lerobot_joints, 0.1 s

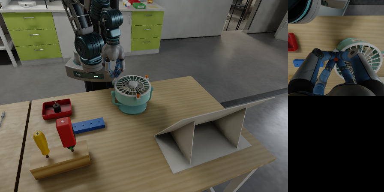R joints -31 -26 -33 145 1 68 -13, 295 225 184, 0 0 -100, 34 94 0, 8, tips 0 -13 157, 13 0 157, 0 14 157, -14 0 157. Torso joints 567. Base. Camera 1036 395 654, -78 -1 -62, -7 99 8
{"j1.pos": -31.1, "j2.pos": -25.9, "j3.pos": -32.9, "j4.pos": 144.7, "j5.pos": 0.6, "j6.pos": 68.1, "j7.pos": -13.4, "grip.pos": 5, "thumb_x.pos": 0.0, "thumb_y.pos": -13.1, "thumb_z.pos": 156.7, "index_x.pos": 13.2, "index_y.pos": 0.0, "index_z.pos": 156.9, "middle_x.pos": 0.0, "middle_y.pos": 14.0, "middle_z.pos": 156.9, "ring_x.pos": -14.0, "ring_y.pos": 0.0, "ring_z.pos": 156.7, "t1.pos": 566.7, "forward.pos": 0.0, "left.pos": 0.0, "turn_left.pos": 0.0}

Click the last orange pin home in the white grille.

{"j1.pos": -31.1, "j2.pos": -25.9, "j3.pos": -32.8, "j4.pos": 144.9, "j5.pos": 0.5, "j6.pos": 67.9, "j7.pos": -13.4, "grip.pos": 0, "thumb_x.pos": 0.0, "thumb_y.pos": -0.6, "thumb_z.pos": 149.2, "index_x.pos": -7.3, "index_y.pos": 0.0, "index_z.pos": 144.4, "middle_x.pos": 0.0, "middle_y.pos": -6.5, "middle_z.pos": 144.4, "ring_x.pos": 6.5, "ring_y.pos": 0.0, "ring_z.pos": 144.2, "t1.pos": 566.7, "forward.pos": 0.0, "left.pos": 0.0, "turn_left.pos": 0.0}
